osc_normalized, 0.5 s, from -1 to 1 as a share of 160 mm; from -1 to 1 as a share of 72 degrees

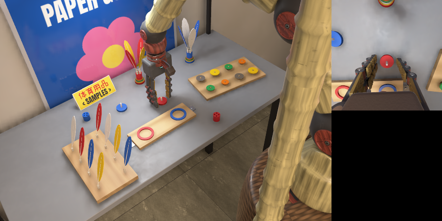R 637 195 27, 0 0 -100, 30 -96 0, 54. Base. Camera -275 441 873, 69 -20 -70, -34 -94 -7

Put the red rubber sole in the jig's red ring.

[0.001, -0.003, -0.024, 0.003, -0.005, -0.004, 0.48, 0.000, 0.000, 0.000]
